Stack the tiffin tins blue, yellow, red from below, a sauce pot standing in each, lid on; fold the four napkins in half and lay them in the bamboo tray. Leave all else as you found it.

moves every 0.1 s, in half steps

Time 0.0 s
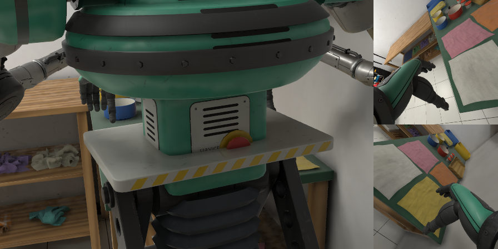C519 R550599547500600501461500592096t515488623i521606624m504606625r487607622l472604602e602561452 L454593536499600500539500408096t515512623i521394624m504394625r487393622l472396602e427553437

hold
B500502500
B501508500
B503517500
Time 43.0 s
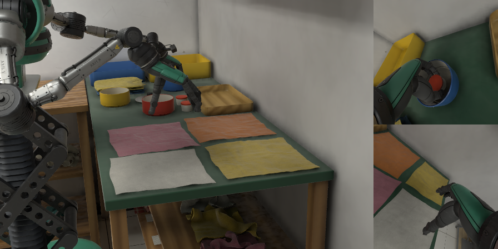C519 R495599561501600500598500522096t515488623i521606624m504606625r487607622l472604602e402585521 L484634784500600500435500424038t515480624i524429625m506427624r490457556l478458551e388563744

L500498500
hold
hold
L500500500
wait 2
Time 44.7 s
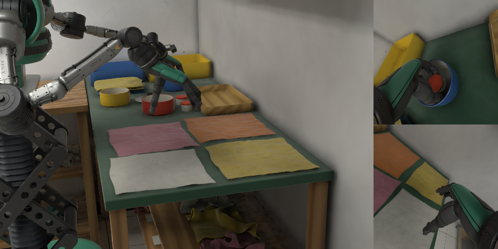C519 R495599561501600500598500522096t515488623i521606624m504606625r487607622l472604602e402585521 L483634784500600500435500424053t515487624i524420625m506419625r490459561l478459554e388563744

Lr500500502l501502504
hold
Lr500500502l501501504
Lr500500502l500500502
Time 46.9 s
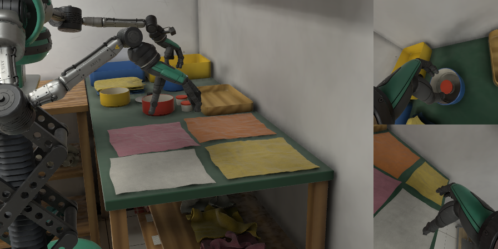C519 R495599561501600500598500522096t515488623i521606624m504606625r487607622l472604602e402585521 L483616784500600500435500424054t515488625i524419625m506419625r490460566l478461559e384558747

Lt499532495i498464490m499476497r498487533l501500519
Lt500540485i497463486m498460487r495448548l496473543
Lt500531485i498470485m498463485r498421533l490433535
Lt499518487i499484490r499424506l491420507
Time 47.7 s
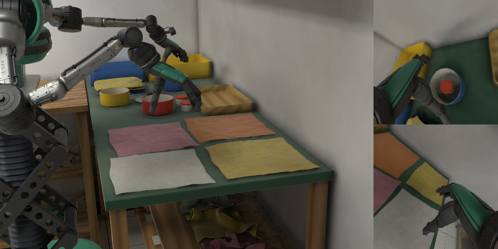C519 R495599561501600500598500522096t515488623i521606624m504606625r487607622l472604602e402585521 L483616784500600500435500424096t515536607i521371608m504370609r487370605l470379587e385558747

L476498478500510500500t500499500i500501500m500501500l500497497
L458498463500516500500m500501500
L444496448500522500500i500501501m500501501r500501501
L435496439500524500500t500499501i500501501m500501500
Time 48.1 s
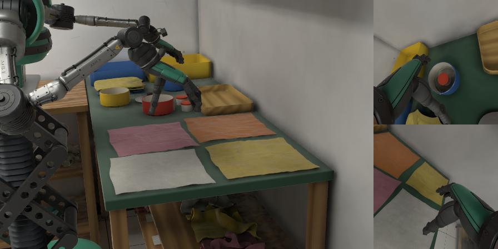C519 R495599561501600500598500522096t515488623i521606624m504606625r487607622l472604602e402585521 L476616777500600500427500432096t515535607i521372608m504371609r487370605l470376584e374555751

L432496437500526500500t500501500i500499500l500501501
L432498437500526500500t500499500i500501500m500501500r500501501
L434498438499526502500t500501500m500499500
L434498438497526500500t500499501i500501501r500501501l500501501
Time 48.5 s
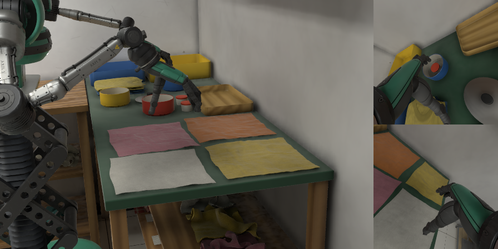C519 R495599561501600500598500522096t515488623i521606624m504606625r487607622l472604602e402585521 L462616764500600501416501446096t515535607i521373608m504372609r487371607l470377585e359545754

L432498437497526500500t500497503i500502502m501500500r500502501l501501502
L432498437499526502500t500498502i500501502m500503503l501501501
L434498438499526502500t500498501i500501500m500501501r500502501l501501501
L434498438500526500500t500500499i500500501r500499500l500499499
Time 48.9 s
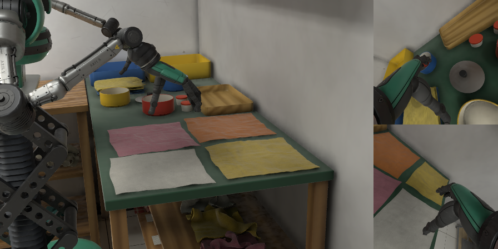C519 R495599561501600500598500522096t515488623i521606624m504606625r487607622l472604602e402585521 L448615751500600501407500462096t515533610i521374610m504373611r487373608l470378587e349532753

L434498438500526500500t500499500i500501501m499500500r500501502l500501501e456448486
L434500438499526502500t500497502i500503502m500502501r500501501
L435504439497526500500t500499502i500502501m500503503
L442512444499524502500t500501500i500502501m500501500
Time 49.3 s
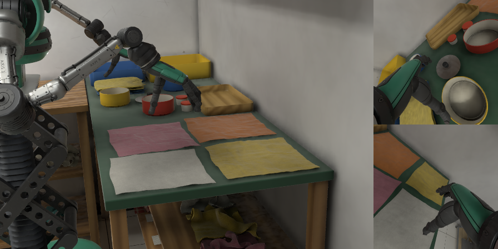C519 R495599561501600500598500522096t515488623i521606624m504606625r487607622l472604602e402585521 L435615738500600501402500480096t515531611i521376612m504374612r488374609l470379588e340522750

L453516452500520500500i500499500m500500501l500498498
L467520464500516500500t500500499m500501500l500499500
L476520475499512502500t500496502i500501501m500502501
L486512485t500499501i500501500m501500500
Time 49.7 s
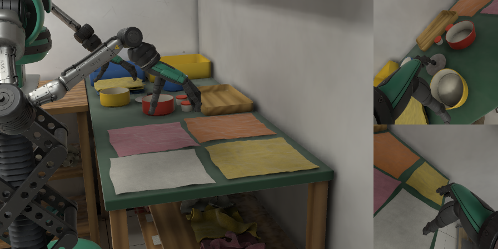C519 R495599561501600500598500522096t515488623i521606624m504606625r487607622l472604602e402585521 L427619730500600501400500492096t515532610i521375612m504375612r488374609l470378588e338520748

L495506494t500498501i500502501m500500501
Lt500497502i500503501m500501500
Lt500495504i500504502m500502501
hold
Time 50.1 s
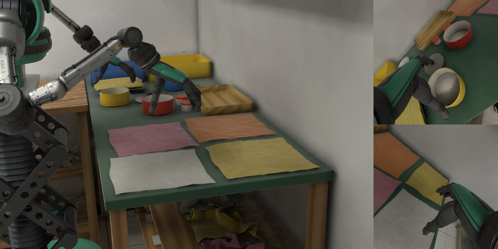C519 R495599561501600500598500522096t515488623i521606624m504606625r487607622l472604602e402585521 L426620729500600500400500493096t516527614i521380614m504376613r488374609l471380589e338520748

Lt500505497i500496498m500498500
Lt499506497m500498500
Li500496498
L502500501
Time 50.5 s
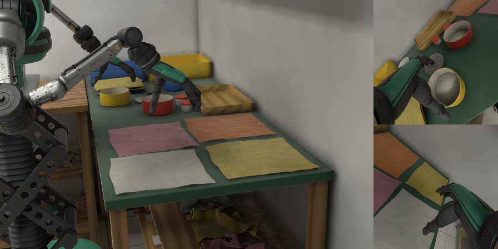C519 R495599561501600500598500522096t515488623i521606624m504606625r487607622l472604602e402585521 L426620729500600500400500493096t515531612i521375611m504374613r488374609l471380589e338520748

hold
hold
hold
L498508499
L497520498
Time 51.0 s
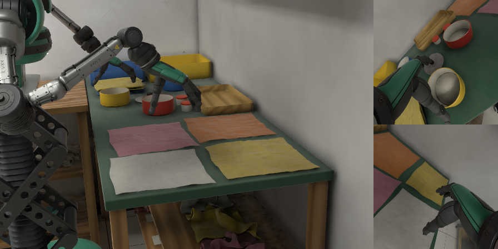C519 R495599561501600500598499522096t515488623i521606624m504606625r487607622l472604602e402585521 L426621729500600500400500493096t515532612i521375611m504374613r488374609l471380589e338520749

L498534496
L498542496498500499500
L498540496
L498534496
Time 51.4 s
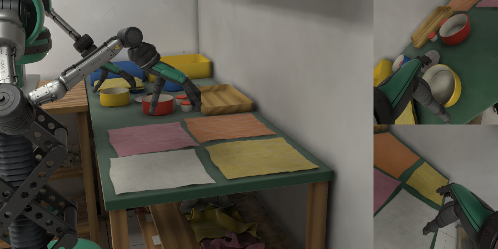C519 R495599561501600500598500522096t515488623i521606624m504606625r487607622l472604602e402585521 L426629728500600500400500493096t515532612i521375611m504374613r488374609l471380589e340526750

L500526497
L498518499
L498510499
hold
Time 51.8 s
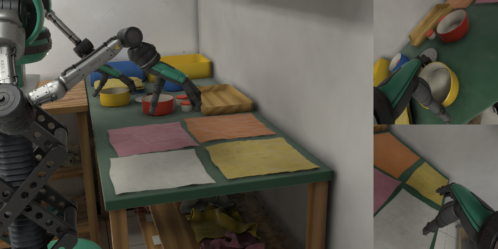C519 R495599561501600500598500522096t515488623i521606624m504606625r487607622l472604602e402585521 L425633728500600500400500493096t515532612i521375611m504374613r488374609l471380589e342529751

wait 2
Lt500494504i500506505m500507505r500505504l501506506
Lt500489506i500511508m500513508r500511508l501511510
Lt501489507i500513509m500513509r500511508l501512510
Lt501501499m500513507r500512508l500511508
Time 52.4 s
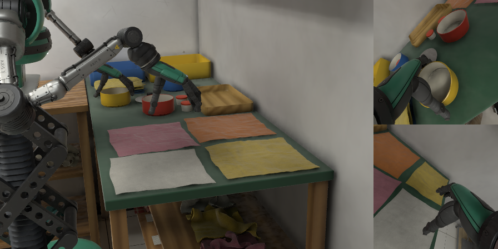C519 R495599561501600500598499522096t515488623i521606624m504606625r487607622l472604602e402585521 L425632728500600500400500493096t515526615i521381617m504384620r488383616l472389598e342529751

Li500504502m500500499r500506504l500502502
Lt500496501i500506502
Lt499487506i500506502m500497498
Lt499486506i500506502m500503500
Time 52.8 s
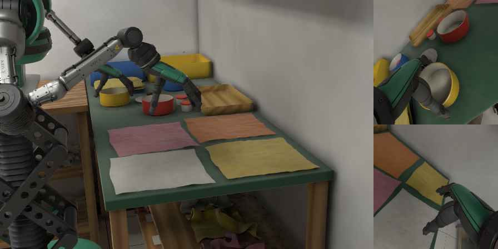C519 R495599561501600500598500522096t515488623i521606624m504606625r487607622l472604602e402585521 L426632728500600500400500493096t515524616i521385619m504385620r488389620l472392600e342529751

Lt499493503i500507503m500505502r500501500l500501500
Lt500499500i500506503m500504502r500503502l500503502
Li500507503m500503502
Lt501499500
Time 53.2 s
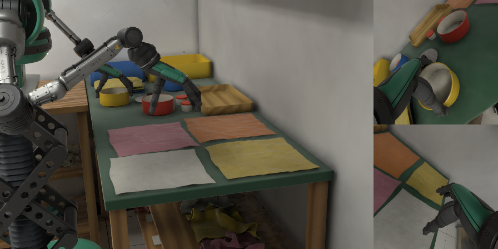C519 R495599561501600500598500522096t515488623i521606624m504606625r487607622l472604602e402585521 L426632728500600500400500493096t514520618i521386619m504388622r488391621l472394601e342529751

Lt500494502i499509504m500504502r500502501l500502502
Lt500493503r500503501
Lt500492503i499509504m500504502
Li499511504m500505501r500504501
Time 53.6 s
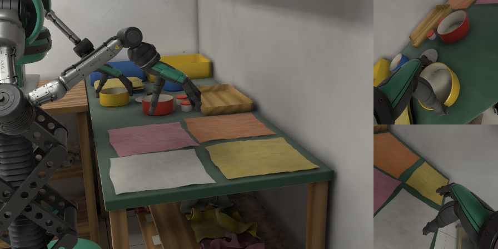C519 R495599561501600500598499522096t515488623i521606624m504606625r487607622l472604602e402585521 L426632728501600500400501493096t515519619i521385619m504389623r487391621l472398603e342528751

Lt499492502i499513505
L500500500t499491502m500506501
L500496500
L500486500
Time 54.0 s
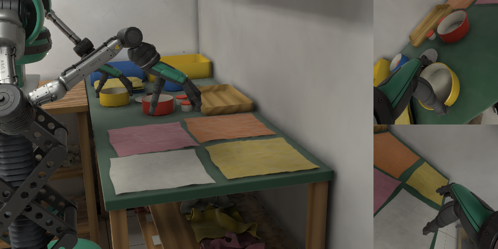C519 R495599561501600500598500522096t515488623i521606624m504606625r487607622l472604602e402585521 L426632728500600500400500493096t516518619i521386620m504389623r487392621l472398603e342528751

L500476500t497492502r501504501
L498472499
L498474499
L500480500
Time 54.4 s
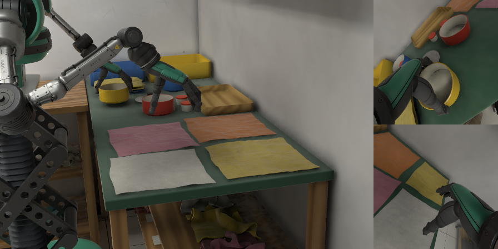C519 R495599561501600500598499522096t515488623i521606624m504606625r487607622l472604602e402585521 L425627728500600500400500493096t516518619i521386620m504389623r487392621l472398603e340525750

L500486500
L500490500t496492502m501506501r502504501
L500494500
hold
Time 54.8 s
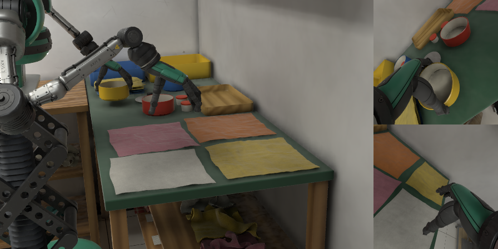C519 R495599561501600500598500522096t515488623i521606624m504606625r487607622l472604602e402585521 L425625728500600500400500493096t515518619i521386620m504389623r488392621l472398603e339523749

hold
L508486503
L517470507500498500500
L528452512500496500500
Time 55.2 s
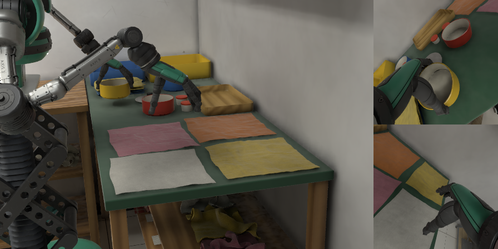C519 R495599561501600500598500522096t515488623i521606624m504606625r487607622l472604602e402585521 L427622729500600500400500492096t515518619i522386620m504389623r488392621l472398603e339522749

L536444518500494500500
L542450527500492500500
L546462535502488501500
L550478543500482500500
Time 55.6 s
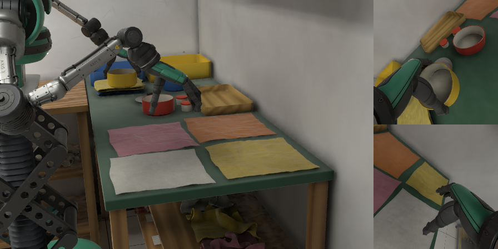C519 R495599561501600500598499522096t515488623i521606624m504606625r487607622l472604602e402585521 L435613734500600500401500486096t515518619i522386620m504389623r488392621l472398603e341521750

L553488553501478498500t497493502r501505502
L556492557501478498500
L556492557500478500500
L554494555500476500500
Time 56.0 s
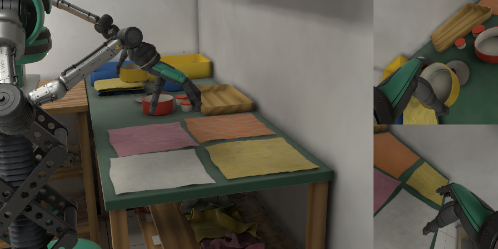C519 R495599561501600500598499522096t515488623i521606624m504606625r487607622l472604602e402585521 L447611746500600500404500471096t515519619i522386620m504389623r488392622l472398603e346529752

L554494555501476498500i498512504r501506501
L555494554501476498500
L554494555501478498500
L554494555500478500500
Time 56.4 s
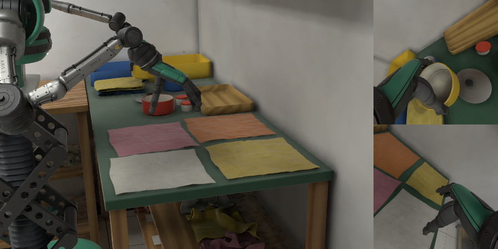C519 R495599561501600500598499522096t515488623i521606624m504606625r487607622l472604602e402585521 L458610757500600499411500455096t515519619i521387620m504389623r488393621l472398603e354539754

L556492557503478500500
L555494554503476500500
L554494555501476498500e558540494
L554494555500478500500e560534491
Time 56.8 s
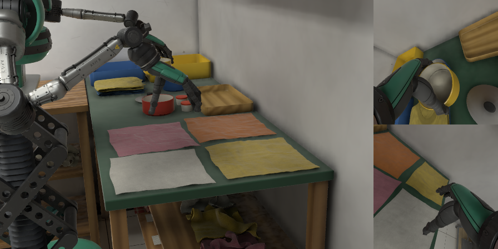C519 R495599561501600500598500522096t515488623i521606624m504606625r487607622l472604602e402585521 L469609769500600499419500441096t515519619i521387620m504389623r488393621l472398603e365549753

L556494557503478500500
L555494554503476500500
L553496553501478498500
L543502543501482498500
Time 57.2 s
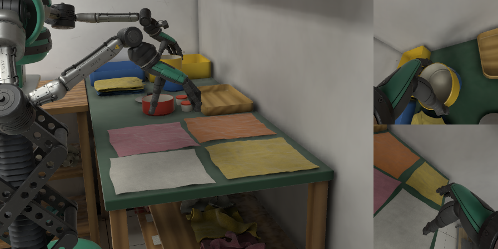C519 R495599561501600499598499522096t515488623i521606624m504606625r487607622l472604602e402585521 L481609780500600499430499429096t515519619i521387620m504389623r488393621l472398603e379555749

L531510532503488500500
L516516519503492500500
L505518506i498510504
L499514502
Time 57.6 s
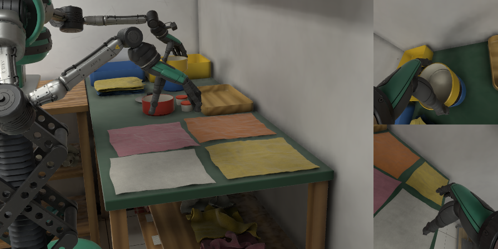C519 R495599561501600500598500522096t515488623i521606624m504606625r487607622l472604602e402585521 L485612784500600500434500424096t515519619i521387620m504389623r488393621l472398603e386558747

hold
L500498500
hold
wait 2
L500500500
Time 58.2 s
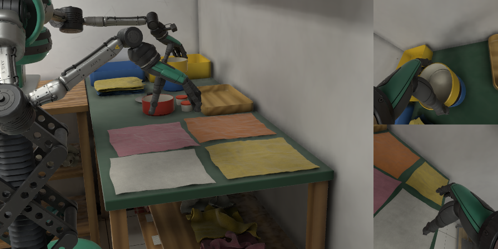C519 R495599561501600500598500522096t515488623i521606624m504606625r487607622l472604602e402585521 L485613784500600500434500425096t515519619i521386620m504389623r487393621l472398603e386558747

L500504500
L498508499
L498508499
L500506500
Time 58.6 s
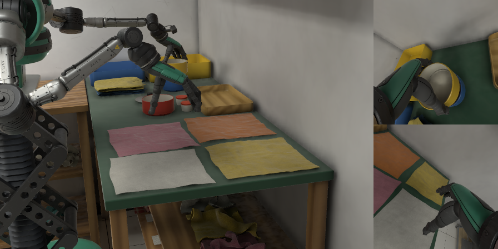C519 R495599561501600500598500522096t515488623i521606624m504606625r487607622l472604602e402585521 L485615784500600500434500425096t515519619i521386620m504389623r487393621l472398603e386559746

L500506500
L500508500
L500508500
L500508500
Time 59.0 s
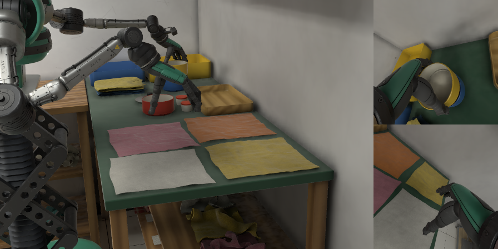C519 R495599561501600500598500522096t515488623i521606624m504606625r487607622l472604602e402585521 L485616784500600500434500425096t515519619i521386620m504389623r487393621l472398603e386559746

L498508499
L498508499
L500506500t498493502m500506502
L500506500
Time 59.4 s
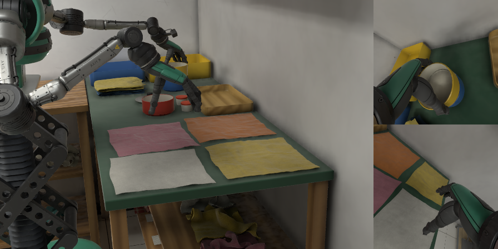C519 R495599561501600500598500522096t515488623i521606624m504606625r487607622l472604602e402585521 L485618784500600500434500425096t515519619i521386620m504389623r487393621l472398603e386560746

L500508500
L498508499
L498508499
L500506500
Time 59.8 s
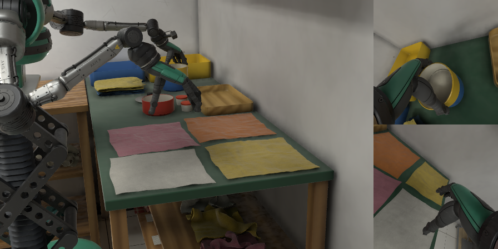C519 R495599561501600500598499522096t515488623i521606624m504606625r487607622l472604602e402585521 L485620784500600501434501425096t515519619i521386620m504389623r487393621l472398603e386561746

L500508500
L500498500500500500500
hold
hold
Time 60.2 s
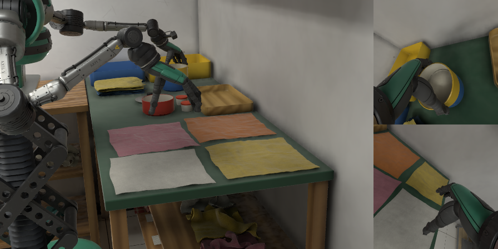C519 R495599561501600500598500522096t515488623i521606624m504606625r487607622l472604602e402585521 L485620784501600501434501425096t515519619i521386620m504389623r487393621l472398603e386561745

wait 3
L500500500499500502500i499509504m501505501r501505501
Lt498497501i499504502m500502501r500502501l500499500
L498500499t500501500i500501500m500499500r500499500
Lt500501499i500500499m500499499r500499499
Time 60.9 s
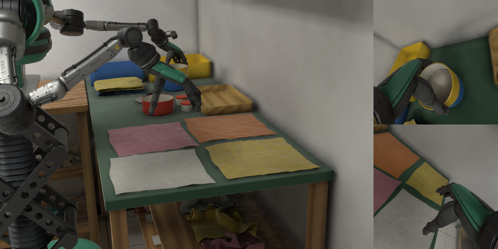C519 R495599561501600500598499522096t515488623i521606624m504606625r487607622l472604602e402585521 L485620784500600500434501425096t515520619i521384619m504388623r487391621l472397603e386561745

Lt500502498i500500499m500499498r500499499l500499499
Lt499502499i500498499m500498498r500498498l500498499
Lt504505497i500496497m500495496r501495497l500495497
Lt499510494i500492494m500489492r501490493l500488491
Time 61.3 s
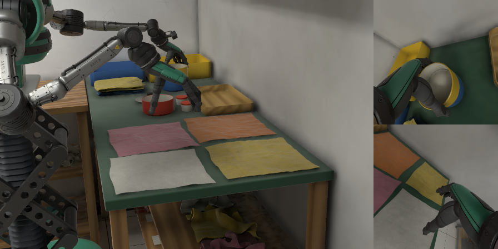C519 R495599561501600500598500522096t515488623i521606624m504606625r487607622l472604602e402585521 L485620784500600500434500425096t516523617i521382617m504385621r487389619l472394601e386561745

Lt498509493l499485487
Lt498504496r500491494
Lt500500499i500499499r500493495l499493493
hold
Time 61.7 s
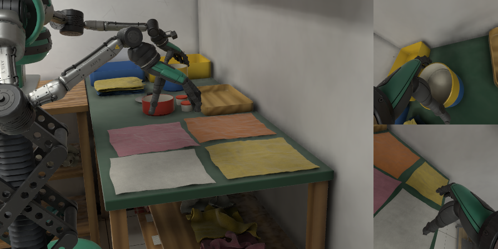C519 R495599561501600500598500522096t515488623i521606624m504606625r487607622l472604602e402585521 L485620784500600500434500425096t515531611i521376612m504376614r488378611l471382591e386561745

Lt500499501i500501500
hold
hold
L500490500
L500476500
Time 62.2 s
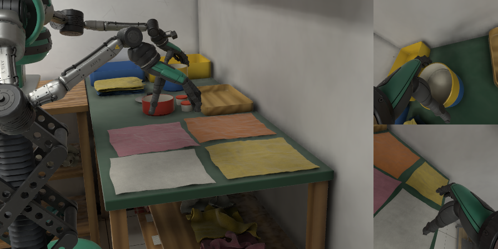C519 R495599561501600500598500522096t515488623i521606624m504606625r487607622l472604602e402585521 L485620784500600500434500425096t515530612i521377612m504376614r488375609l471382591e386561746

L500460500
L500454500
L500454500
L500460500
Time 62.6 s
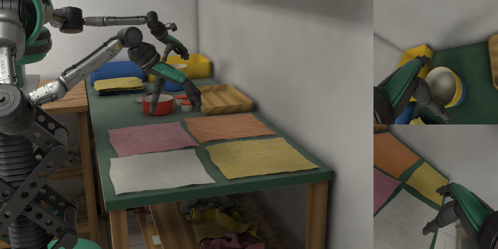C519 R495599561501600500598499522096t515488623i521606624m504606625r487607622l472604602e402585521 L485611784500600500435500424096t515530612i521377612m504376614r488375609l471382591e386558747

L499470502
L500480500
L500488500
hold
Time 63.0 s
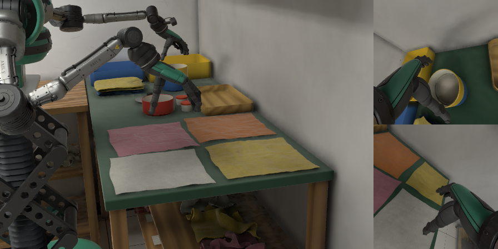C519 R495599561501600500598500522096t515488623i521606624m504606625r487607622l472604602e402585521 L485606784500600500434500425096t515530612i521377612m504376614r488375609l471382591e385557747

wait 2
Li500501501
Lt500496504i501504505m501503502r500509504l499499499
Lt502491507i502511509m501508506r499544506l501520512
Lt501486509i502513509m502514509r501576483l505559510
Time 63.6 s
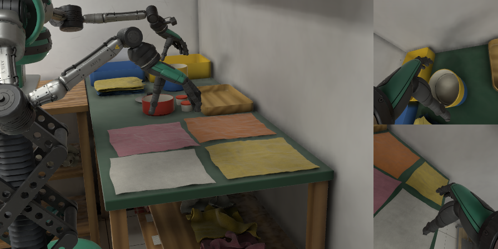C519 R495599561501600500598500522096t515488623i521606624m504606625r487607622l472604602e402585521 L485606784500600500434500424096t515526616i522380617m504379616r487390615l471385594e385557747

Lt502486507i502514507m502515509r502570459l508576483
Li501509504r503538453l506556459
Lt499495502r502510472l503522460
Lr501501493l501502480
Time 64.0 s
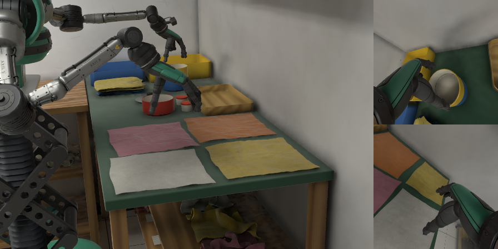C519 R495599561501600500598500522096t515488623i521606624m504606625r487607622l472604602e402585521 L485606784500600500434500424096t517513623i524394624m506393625r490459570l478462567e385557747

Lr500500498
Lr500500498l501500498
L500500490500498500500t500494501i500510501m500506500
L501498474500494500500t500489501i500515501m500512500r500501498l500500499
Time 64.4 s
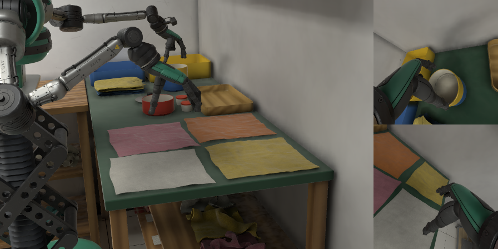C519 R495599561501600500598500522096t515488623i521606624m504606625r487607622l472604602e402585521 L485606783500600500435500424095t515509624i524401625m506397625r490459567l479461560e385557747

L503498451500490500500t500488501i500514501m500513500
L508498427500486500500t500487500i500505500m500513500
L510500414500482500500t500495500i500505500m500505500
L510500409499480502500t500494500m500505500
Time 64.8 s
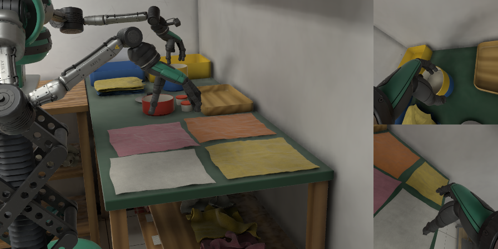C519 R495599561501600500598500522096t515488623i521606624m504606625r487607622l472604602e402585521 L487606768501600500444501417070t515496624i524411625m506410625r490460566l479461560e386559746

L509500411499480502500t500495500m500502500e526508487
L509500411499482502500t500489500i500504500m500505500r500499498l500500498
L510502414500482500500t500498500i500502500m500501500r500499500l501500500
L511508412500480500500t500502500i500499500
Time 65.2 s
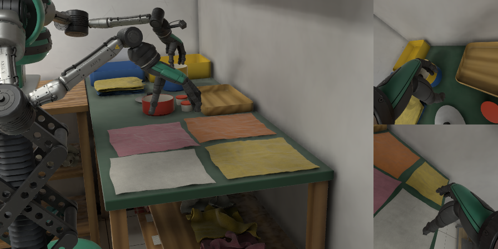C519 R495599561501600500598500522096t515488623i521606624m504606625r487607622l472604602e402585521 L489607750501600500456500410060t515489624i524415625m506414625r490459565l479461559e392561743

L510520416499478502500i500498500r500500501l500500501
L512532420499476502500i500499500
L512542425499474502500
L510548426500474500500
